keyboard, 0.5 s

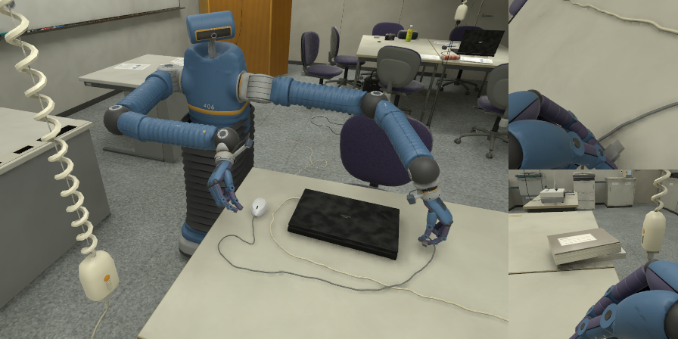R -47 618 824, 47 72 -51, -69 -6 -72, 0, tips 16 32 144, 16 51 143, 6 34 81, -9 32 70. L 559 737 823, -18 98 7, -84 -19 52, 0, tips 16 -39 143, 14 -64 142, 7 -40 71, -9 -36 58. Camera 1525, 1 51 86, 100 -1 0

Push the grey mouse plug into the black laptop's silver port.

R> d81 f11 w45 i6 q8 l5 L> d7 f2 w12 k3 e27 j8
